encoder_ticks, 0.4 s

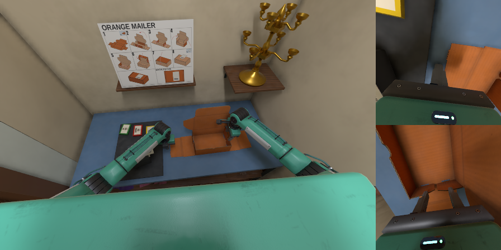R joints 22 36 -38 90 39 -83 -61, 545 -298 940, 7 1 -100, 100 2 7, 52. L joints 25 15 -50 78 28 -85 45, 521 95 876, 0 0 -100, 5 -100 0, 0. Torso joints 923. Base. Head -5 56. Camera 119 -5 1703, 56 -5 -82, -8 -100 0
2295,2457,1610,3071,2496,1098,1355,52,2329,2214,1480,2938,2366,1082,2564,0,923,0,0,2048,1994,2681

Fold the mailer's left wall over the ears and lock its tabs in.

2283,2452,1607,3055,2476,1139,1354,50,2334,2194,1477,2923,2359,1082,2569,0,922,0,0,2048,1994,2681
